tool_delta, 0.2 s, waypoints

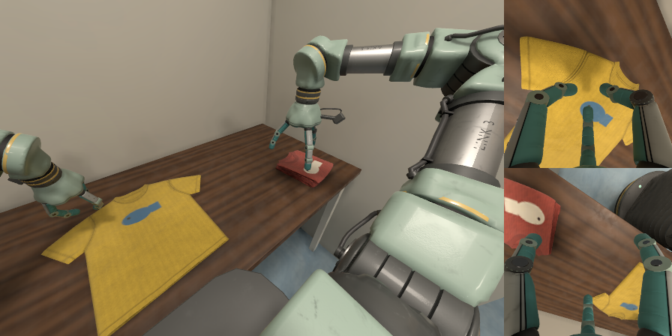R 143 279 454, 0 100 0, -78 0 -63, 142, tips 0 -82 147, 71 41 147, -71 41 147. L -501 397 334, -17 95 27, -40 -31 86, 40, tips 0 29 146, 24 -14 146, -24 -14 146. Base. Head -39 37. Camera 1302, 0 61 79, 100 0 0

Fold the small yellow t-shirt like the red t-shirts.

R500500500500500500500 L525513523496503483502t500500499i501499500m499499500 B500500500
